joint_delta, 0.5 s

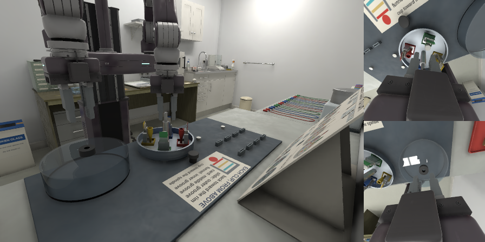R joints 14 17 38 102 0 23 -14, 385 -273 1001, 0 0 -100, 0 -100 0, 28. L joints -33 37 32 79 0 31 -5, 421 -44 960, 0 1 -100, -63 -78 0, 28. Torso joints 823. Base. Camera 815 -388 1129, -65 68 -34, 72 70 3

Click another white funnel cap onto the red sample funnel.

L596413522580502483901503 B500500500
